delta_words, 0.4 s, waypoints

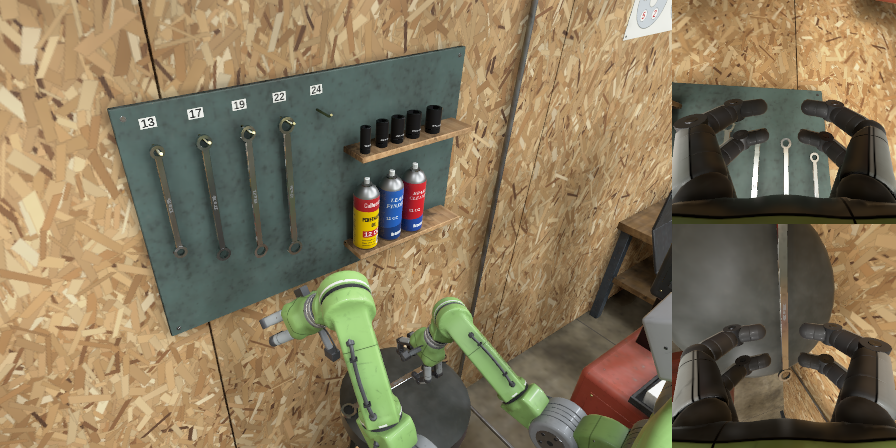R 196 1001 847, -25 93 25, -51 -35 79, 32, tips 18 -25 130, 18 23 130, -18 23 130, -18 -23 130. L -102 661 670, -45 70 55, -78 -2 -62, 33, tips 19 24 131, 18 -25 130, -18 -24 130, -18 24 130. Camera 1885, -1 54 84, 100 1 0

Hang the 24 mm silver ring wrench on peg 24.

R right 0 tipaway 0 open 1t500500500i500501500m500501500r500499500 L left 1 down 3 near 1 tipaway 0 open 1t500500500i500499500m500500500r500500500
